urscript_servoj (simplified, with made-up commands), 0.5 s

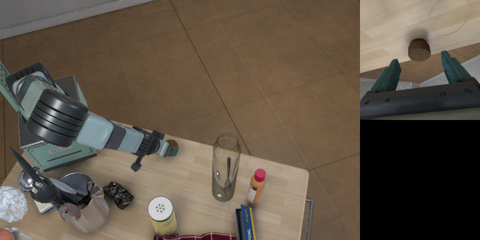R joints 75 56 36 131 -1 2 -95, 330 -188 81, 36 33 -87, -69 73 0, 82. Camera 254 -817 1115, 13 57 -81, 95 -31 -7
servoj([1.3013, 0.9763, 0.6262, 2.2815, -0.0089, 0.0326, -1.6553])
rq_move(34)

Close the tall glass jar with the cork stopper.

servoj([1.1645, 1.0690, 0.5886, 2.2211, 0.0108, -0.0505, -1.6199])
